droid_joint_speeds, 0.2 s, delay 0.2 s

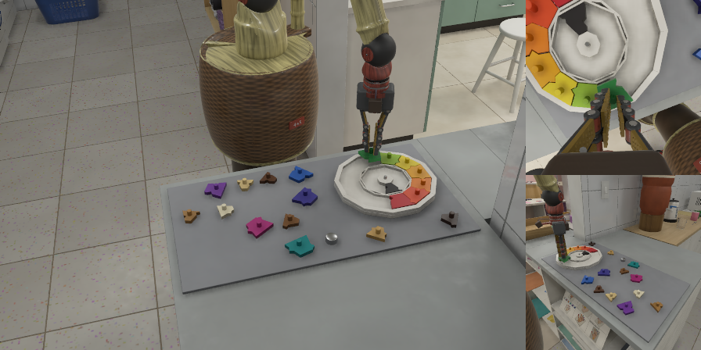R joints -3 14 38 104 0 24 48, 498 26 71, 0 0 -100, -70 -71 0, 10. Torso joints 316. Base. Camera 1355 -893 922, -67 44 -60, 58 81 -6

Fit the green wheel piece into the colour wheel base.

[0.00, 0.03, 0.01, -0.02, 0.00, -0.03, 0.00, 0.95, 0.000, 0.000, 0.000, 0.00]
